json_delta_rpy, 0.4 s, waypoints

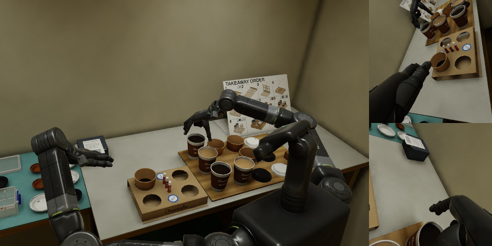R 630 -126 162, 1 0 -100, 83 55 0, 96, tips 15 -11 123, 23 102 125, 6 105 126, -10 40 66, -22 39 60. L 501 399 220, 0 0 -100, -43 90 0, 30, tips 56 -104 75, 26 -143 96, 4 -153 102, -18 -145 97, -40 -123 85. Base. Camera -311 611 933, 70 -49 -51, -54 -84 7

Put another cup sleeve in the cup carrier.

{"right": {"position": {"x": 19.1, "y": -103.2, "z": -10.3}, "rotation": {"roll": -0.1, "pitch": 0.3, "yaw": -2.8}, "thumb": {"thumb_x": 0.2, "thumb_y": 0.0, "thumb_z": -0.1}, "index": {"index_x": 0.2, "index_y": 3.0, "index_z": -1.1}, "middle": {"middle_x": 0.0, "middle_y": 0.2, "middle_z": 0.0}, "ring": {"ring_x": 0.5, "ring_y": 0.1, "ring_z": 0.4}, "little": {"little_x": 0.2, "little_y": 0.0, "little_z": 0.0}}, "left": {"position": {"x": 0.0, "y": -0.4, "z": 0.2}, "rotation": {"roll": 0.1, "pitch": 0.0, "yaw": 0.0}, "grip": 0.30, "thumb": {"thumb_x": -0.4, "thumb_y": -0.3, "thumb_z": -0.3}, "index": {"index_x": -0.2, "index_y": -0.2, "index_z": -0.2}, "middle": {"middle_x": -0.1, "middle_y": 0.3, "middle_z": 0.2}, "little": {"little_x": 0.9, "little_y": 0.2, "little_z": -0.1}}, "base": {"forward": -1.0, "left": -0.4, "turn_left": 0.0}}
